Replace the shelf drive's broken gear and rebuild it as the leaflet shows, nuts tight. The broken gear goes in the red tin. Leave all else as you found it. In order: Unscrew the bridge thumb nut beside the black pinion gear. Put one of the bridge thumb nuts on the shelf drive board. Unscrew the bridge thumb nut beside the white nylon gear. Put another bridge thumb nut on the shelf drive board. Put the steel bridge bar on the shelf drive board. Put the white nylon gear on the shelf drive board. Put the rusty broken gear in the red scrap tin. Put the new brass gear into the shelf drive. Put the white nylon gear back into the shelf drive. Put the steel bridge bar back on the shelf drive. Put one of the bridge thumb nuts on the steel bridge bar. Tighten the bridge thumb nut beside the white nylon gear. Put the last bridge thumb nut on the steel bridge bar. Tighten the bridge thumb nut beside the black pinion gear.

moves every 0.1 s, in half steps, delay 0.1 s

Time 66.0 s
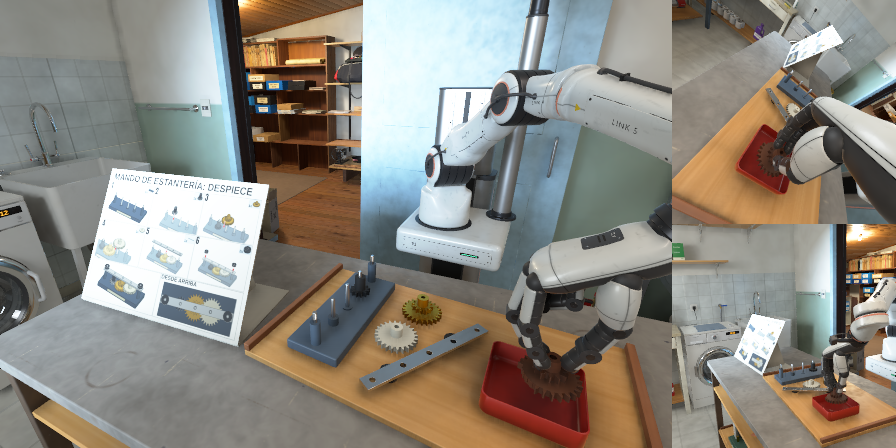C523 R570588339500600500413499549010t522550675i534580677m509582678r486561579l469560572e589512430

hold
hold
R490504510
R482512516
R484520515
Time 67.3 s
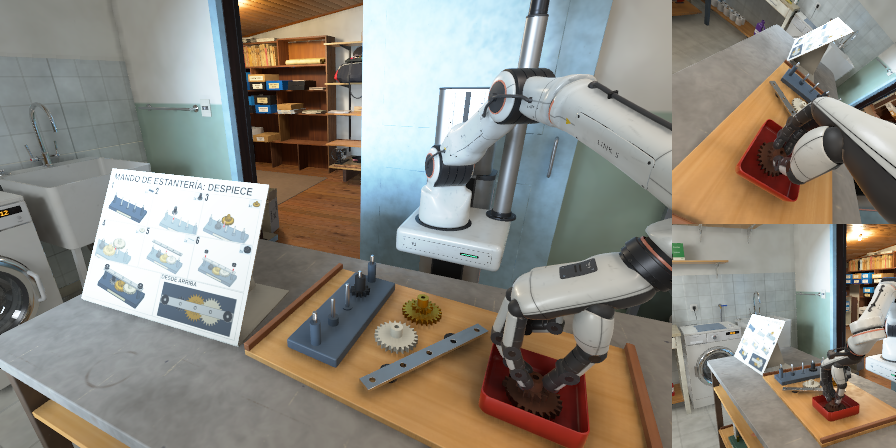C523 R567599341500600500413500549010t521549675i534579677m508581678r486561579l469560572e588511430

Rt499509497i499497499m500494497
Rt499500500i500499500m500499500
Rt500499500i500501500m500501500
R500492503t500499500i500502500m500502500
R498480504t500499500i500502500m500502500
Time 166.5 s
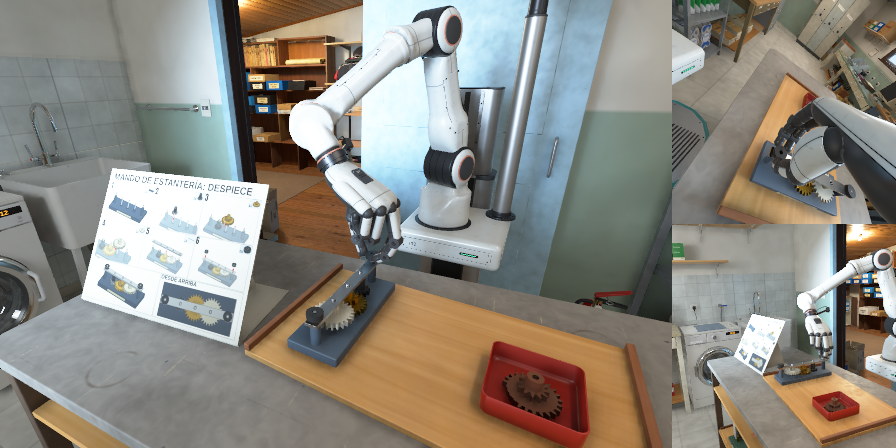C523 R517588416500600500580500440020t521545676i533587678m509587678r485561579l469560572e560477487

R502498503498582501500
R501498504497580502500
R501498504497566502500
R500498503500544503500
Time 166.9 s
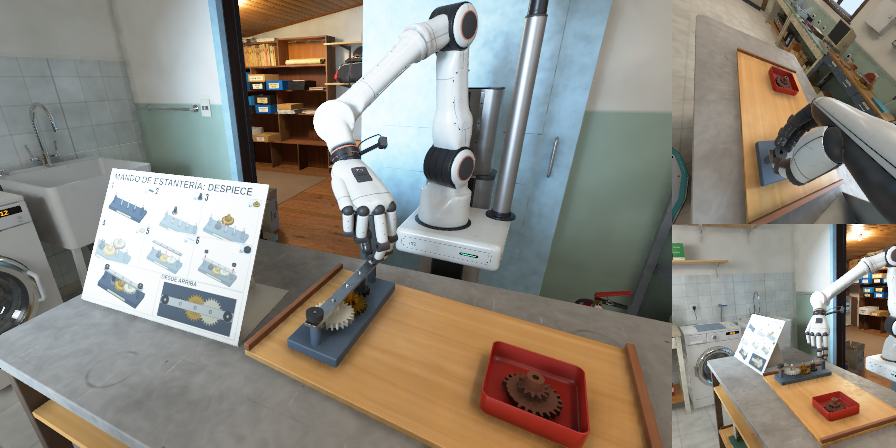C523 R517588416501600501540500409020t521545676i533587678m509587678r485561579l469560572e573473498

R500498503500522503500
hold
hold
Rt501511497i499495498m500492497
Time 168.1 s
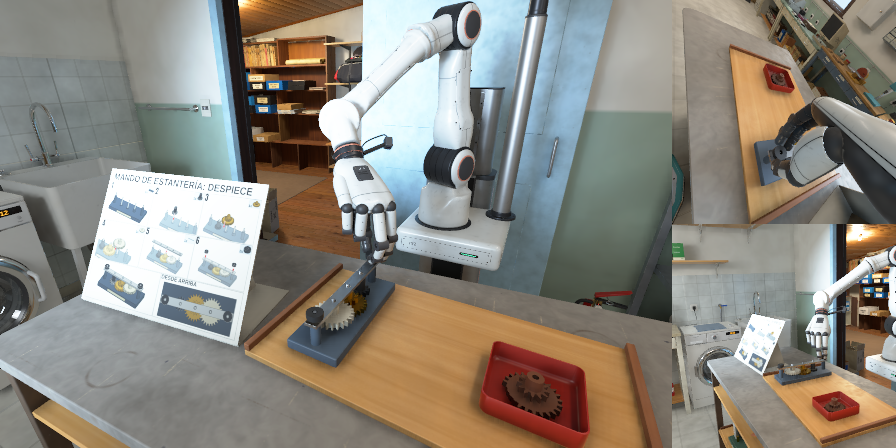C523 R517587416500600500534500406027t521543676i534591678m509591678r485561579l469560572e572473497

R499498498502424499500r500498505l501497508
R499498498502440499500r501496506
R500500500502458499500r500498505l501500503
R499500498503480498500l501500502
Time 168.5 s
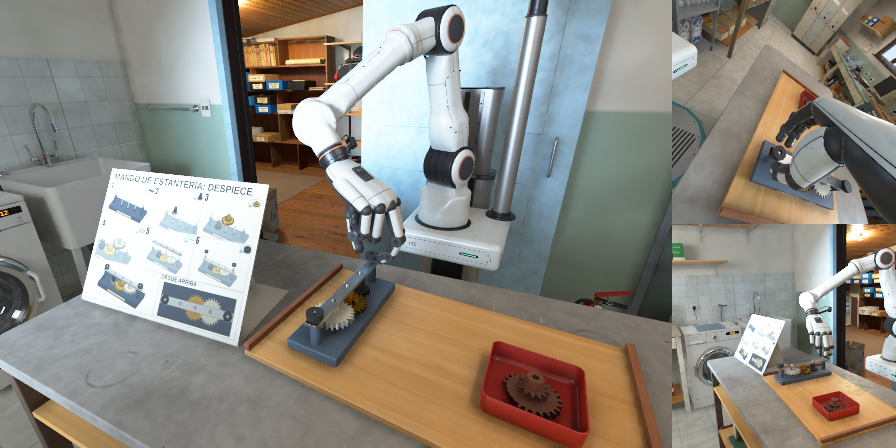C523 R516587416499600499582500443042t521535676i534598678m509598678r486557587l469556581e560477487

R499498496503494498500r500500503l501500502
Rr500501502
Rr500501502l501499501
Rr500501502l500499501
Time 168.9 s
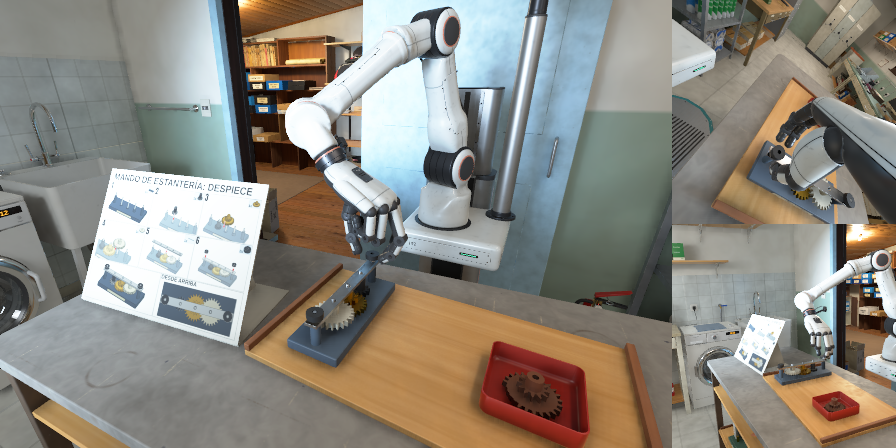C523 R516587415500600500587500451042t521535676i534598678m509598678r486556592l470556583e557478484

hold
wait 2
R512498499
R525496496
R536496507
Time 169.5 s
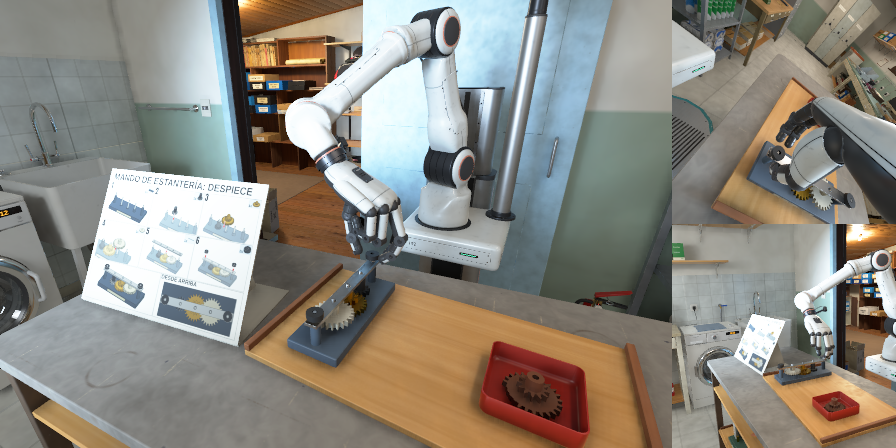C523 R517587415500600500587500451042t521535676i534598678m509598678r486557594l469555585e558478485

R541498516
R545500505t502504500
R544500485
R530500467t500508499
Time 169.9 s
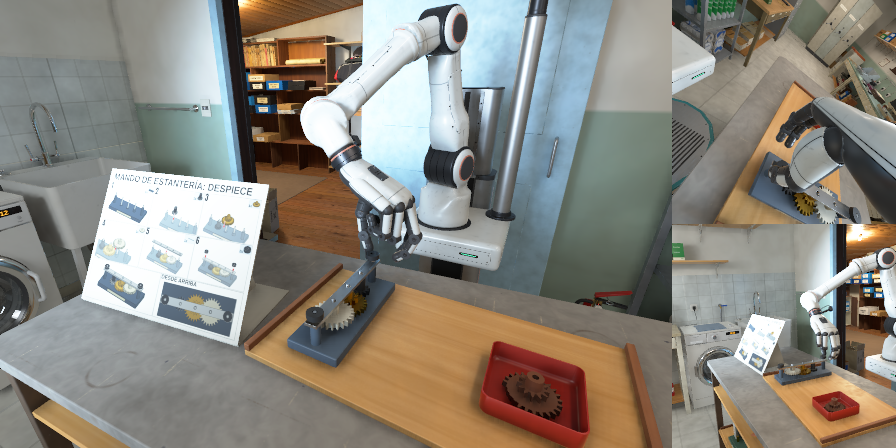C523 R525586416500600500587500451048t522529677i534598678m509598678r486557594l469555585e563476488

R508500455t497508499
R482500458t493505499
R464500470t492500500
R455502495t495497500
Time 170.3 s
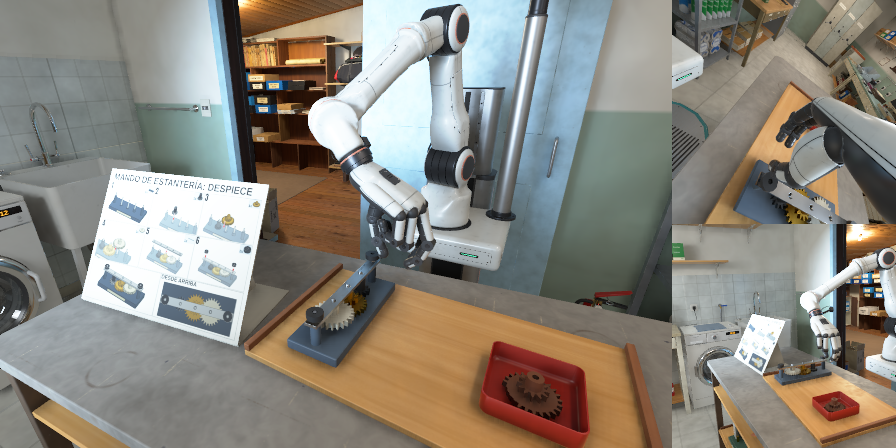C523 R527586408500600501587501451037t524540676i534598678m509599678r486557594l469555585e562477484

R456502519t496494501
R473500537t500494501
R493500546t503492501
R517500545t505493501
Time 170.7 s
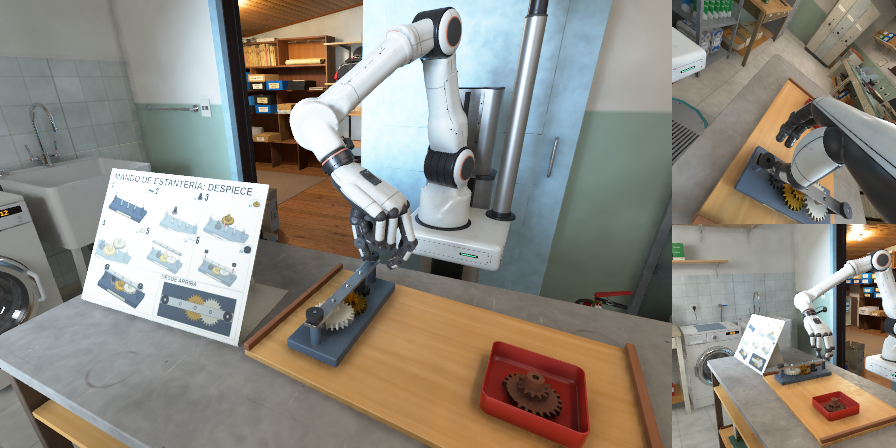C523 R519586410500600500587500451038t516540676i534598678m509599678r486557594l469555585e558478483

R536502533t507496501
R546502510t507500501
R544502485t506504500
R530500467t503506500
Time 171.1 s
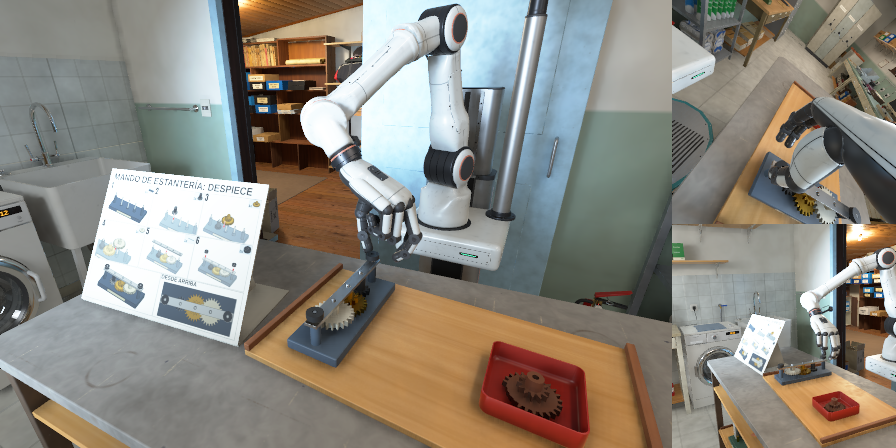C523 R524586416500600500587500451049t520529677i534598678m509599678r486557594l469555585e563476488

R508500455t499508499
R484500457t494508499
R464500467t489506499
R454500493t488499500
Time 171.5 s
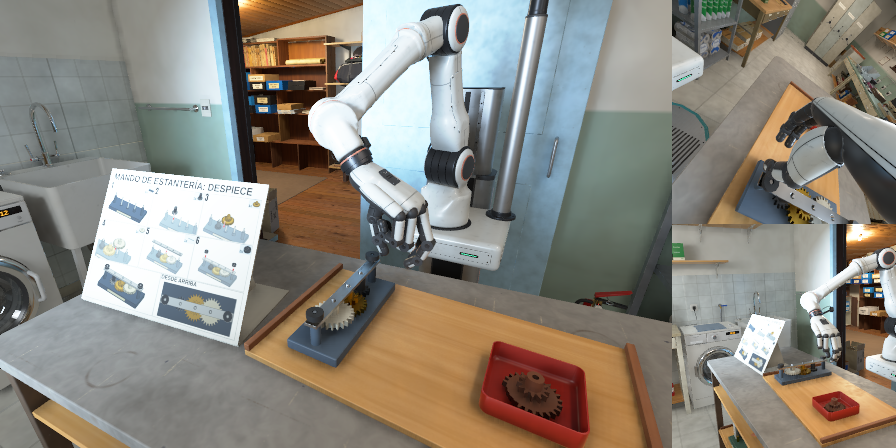C523 R528586408500600501587500450038t530539676i534598678m509599678r486557594l469555585e562477485

R455502517t491494501
R470502536t494489502
R491504547t499489502
R516502543t503491502
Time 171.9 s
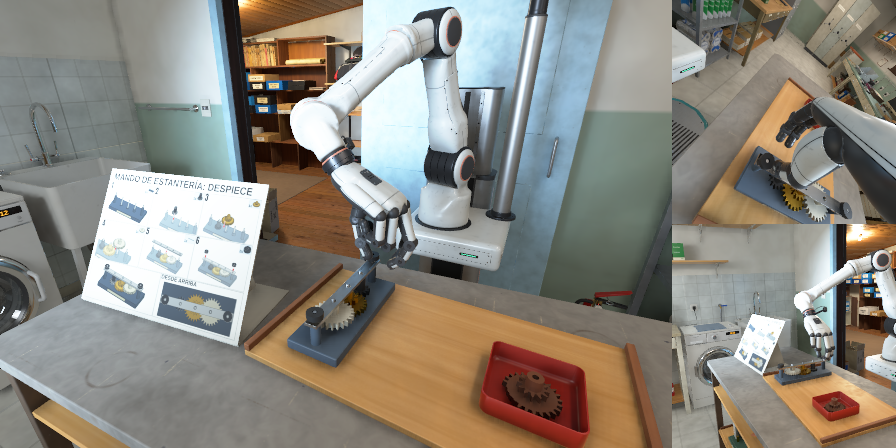C523 R520586409500600500587500451035t517542675i534598678m509599678r486557594l469555585e558478483

R536502533t506494501
R546502510t508498501
R544502485t507503500
R530502467t504506500
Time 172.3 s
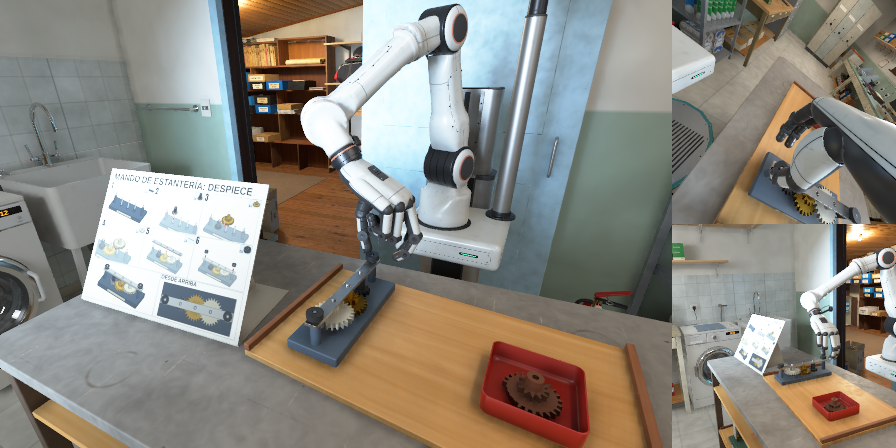C523 R525586416499600500587500451051t519527677i534598678m509599678r486557594l469555585e563476488

R509502457t500509499
R484502457t495510499
R463502466t489509499
R451502490t486500500
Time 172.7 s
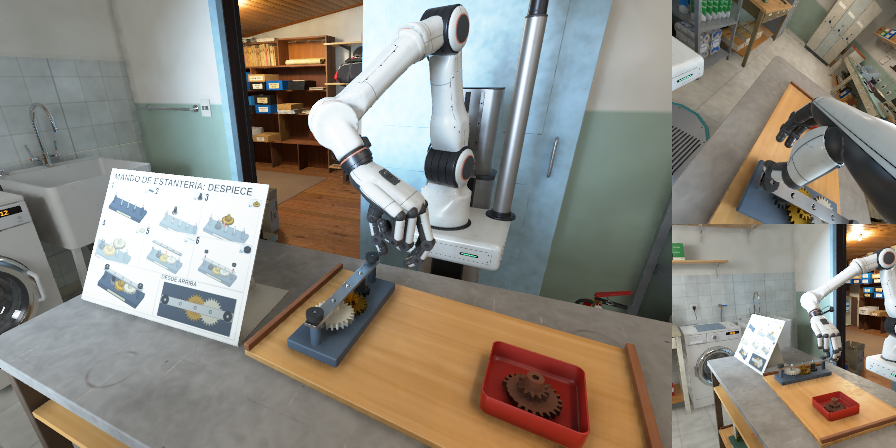C523 R528586409500600501587501450039t533538676i534598678m509599678r486557594l469555585e562477485

R455504517t490495500
R471502538t493490501
R487502545t498490501
R487500535t501492501
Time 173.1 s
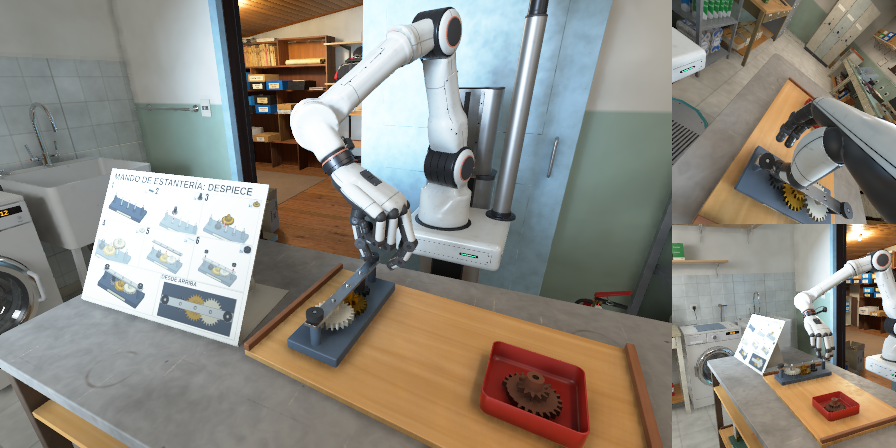C523 R520587409500600500587500451035t517542675i534598678m509599678r486557594l469555585e558478483

R481500518t504495501
R484500505t504499501
R494500502t504502500
hold
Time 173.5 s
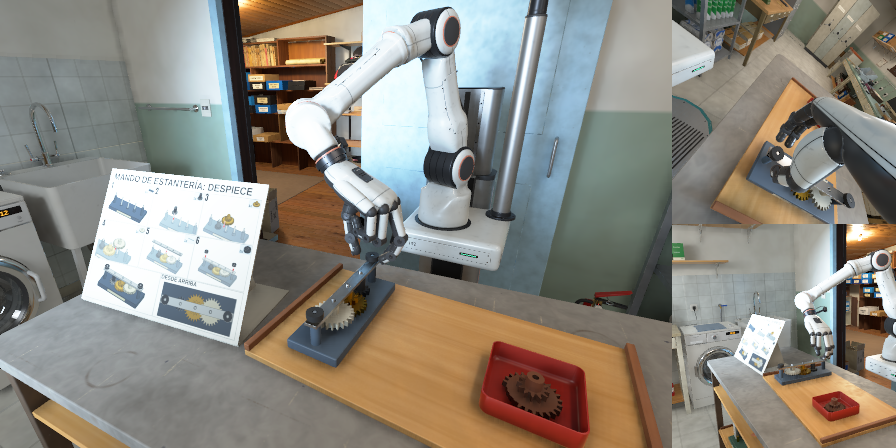C523 R516587415501600500587499451045t519532676i534598678m509599678r486557594l469555585e557478484

hold
hold
hold
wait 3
R513500497
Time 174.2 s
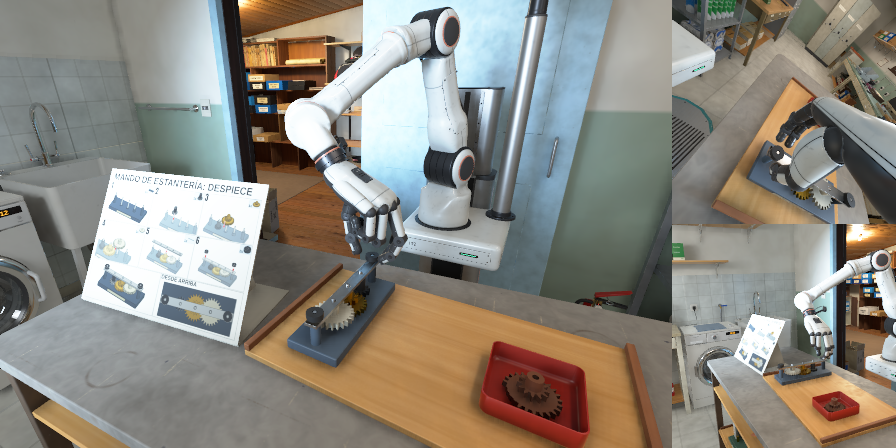C523 R516587415500600500587500451043t521534676i534598678m509599678r486557594l469555585e557478484

R528500496
R536500507
R541498516
R546498507
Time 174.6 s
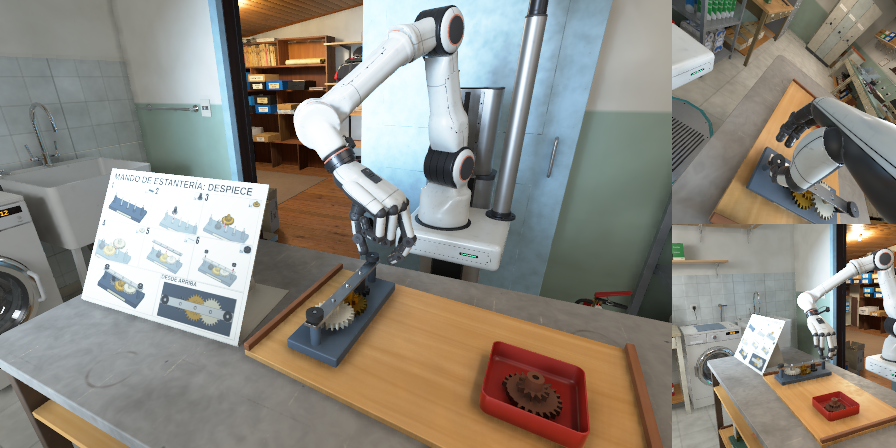C523 R521587415500600500587500451047t519530677i534598678m509599678r486557594l469555585e560477486

R544500485t502506500
R530502467t501508500
R508502455t498508499
R482500458t494506499
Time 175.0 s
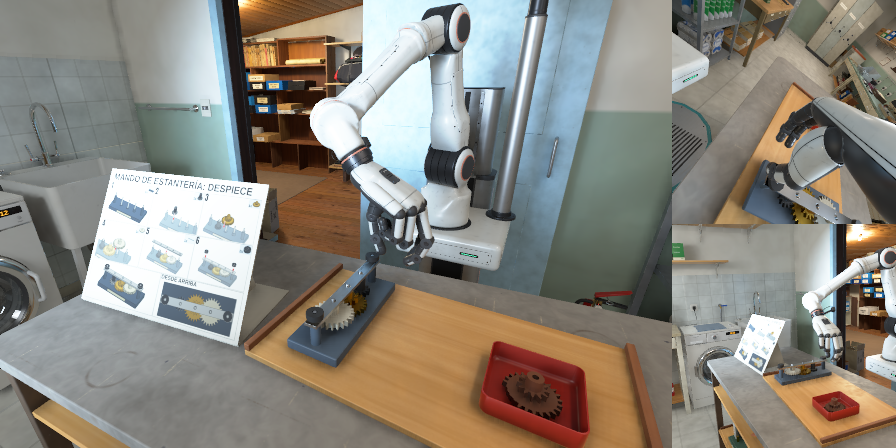C523 R529587412500600501587501451042t528536677i534598678m509599678r486557594l469555585e564476487

R462500471t494500500
R456500496t497497500
R458502518t497493501
R473502537t499492501
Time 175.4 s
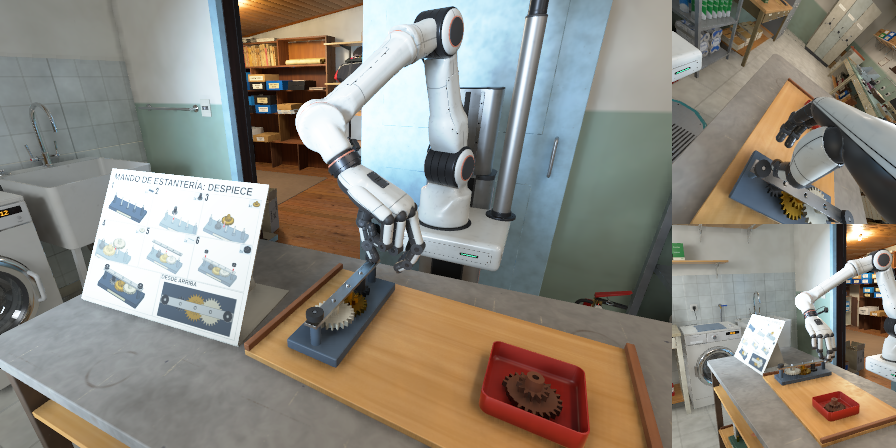C523 R522587407500600500587500451035t520542675i534598678m509599678r486557594l469555585e559478482

R493502549t502491502
R517500545t504493502
R534502537t505496501
R528500532t506500500
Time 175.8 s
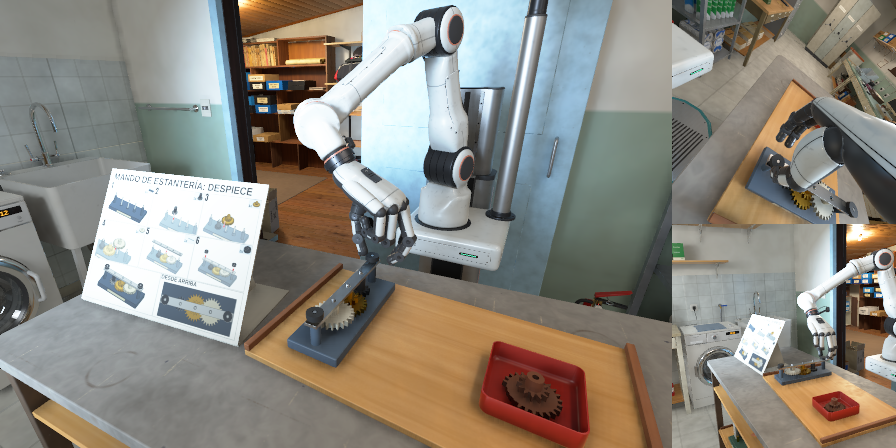C523 R521587415500600500587500451048t518530677i534598678m509599678r486557594l469555585e560477486

R507498528t504504500
R470498501500500500500t501504499
R448498470t499503499
R461500470
